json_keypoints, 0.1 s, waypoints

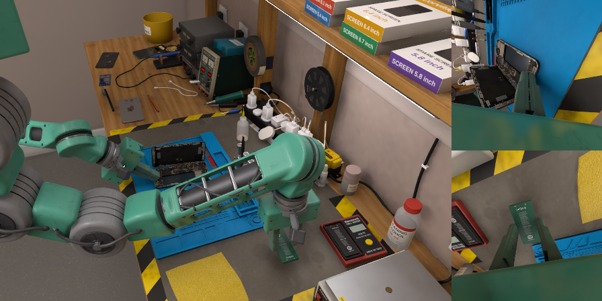R 412 -500 40, 0 0 -100, -94 35 0, 35. L 326 -131 13, 68 -30 -67, -62 27 -74, 0. Base. Camera -8 -825 713, 49 61 -63, 78 -62 1
{"right": {"points": [411.1, -500.3, 160.0, 437.4, -510.2, 40.1, 385.8, -490.7, 39.9]}, "left": {"points": [245.0, -94.6, 93.5, 319.9, -127.9, 5.2, 332.3, -133.2, 20.0]}, "base": [0.0, 0.0, 0.000]}

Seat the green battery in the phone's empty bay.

{"right": {"points": [390.4, -435.9, 174.6, 400.1, -435.7, 54.6, 380.0, -435.7, 54.6]}, "left": {"points": [245.8, -94.2, 84.3, 319.6, -126.9, -5.1, 332.1, -132.4, 9.5]}, "base": [-0.1, 0.5, 0.000]}
